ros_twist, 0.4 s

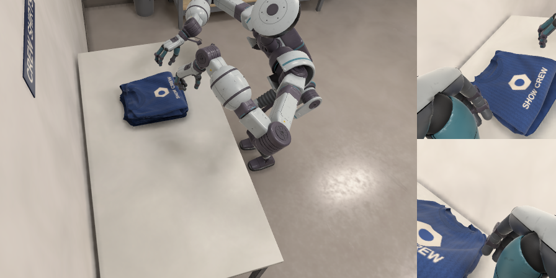R 681 -195 154, 39 15 -91, 87 25 42, 49, tips 21 23 153, 30 93 155, 6 93 155. L 626 156 307, -17 0 -99, -89 43 15, 35, tips 21 -30 153, 30 -86 155, 6 -86 155. Base. Camera 935 1270 1509, -21 -54 -82, -96 28 6

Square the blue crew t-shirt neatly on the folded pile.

right_twist: {linear: {x: -0.027, y: 0.076, z: -0.020}, angular: {x: -0.08, y: -0.10, z: -0.38}}
right_gripper: {position: 0.053}
right_thumb: {thumb_x: 0.000, thumb_y: 0.000, thumb_z: 0.000}
right_index: {index_x: 0.000, index_y: 0.004, index_z: 0.000}
right_middle: {middle_x: 0.000, middle_y: 0.000, middle_z: 0.000}
left_twist: {linear: {x: 0.000, y: 0.000, z: 0.000}, angular: {x: 0.00, y: 0.00, z: 0.00}}
left_gripper: {position: 0.036}
left_thumb: {thumb_x: 0.000, thumb_y: 0.000, thumb_z: 0.000}
left_index: {index_x: 0.000, index_y: 0.000, index_z: 0.000}
left_middle: {middle_x: 0.000, middle_y: 0.000, middle_z: 0.000}
cmd_vel: {linear: {x: 0.000, y: 0.000}, angular: {z: 0.000}}
